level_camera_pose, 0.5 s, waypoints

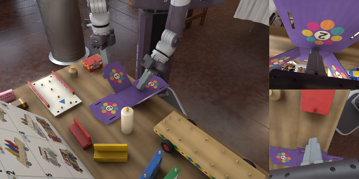R -99 469 678, 8 99 -7, 43 3 90, 0. L 44 531 592, -50 74 -45, 66 0 -75, 0. Base. Camera 550, 2 68 73, 100 -4 0
R475617419508599493543503590000 L511633398450574455566500425000 B500500500

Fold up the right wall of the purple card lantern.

R480611414516598487510511599000 L511634398450575456566500425000
